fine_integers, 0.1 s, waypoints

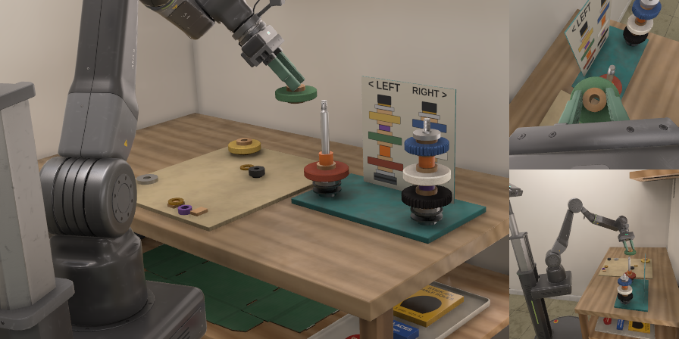R 632 -126 238, 10 -63 -77, -99 -15 -1, 36. Base. Camera -926 -705 617, 87 38 -32, 38 -92 -6
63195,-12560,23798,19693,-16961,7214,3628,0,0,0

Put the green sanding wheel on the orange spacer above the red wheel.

61391,-16492,26216,19542,-17071,7163,2768,29,15,-6
